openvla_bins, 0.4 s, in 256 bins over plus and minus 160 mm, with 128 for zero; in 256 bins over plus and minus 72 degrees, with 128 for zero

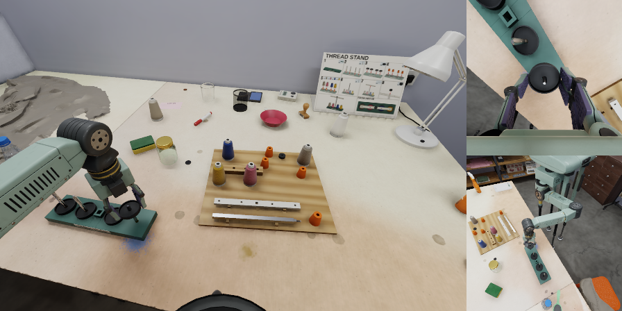R -294 144 578, 0 74 67, 71 -47 52, 56. Base. Camera 1346, 0 -74 -67

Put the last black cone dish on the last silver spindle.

128 157 155 128 128 128 100 128 128 128
